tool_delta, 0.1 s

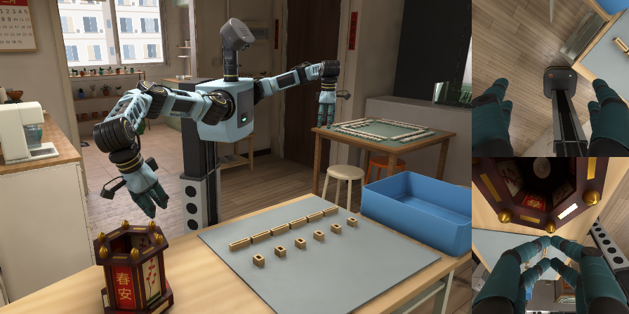R -205 391 779, 27 93 25, -68 0 73, 0, tips 19 -6 130, 19 7 130, -19 7 130, -19 -7 130. L 378 329 1442, 0 100 0, -37 0 -93, 112, tips 19 66 131, 19 -66 131, -19 -66 131, -19 66 131. Base. Camera 620, 0 32 95, 100 1 0

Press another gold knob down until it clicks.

R500499507503500505500t500502499i500497498m500497499r500503499 L500500500500500500500 B500500500
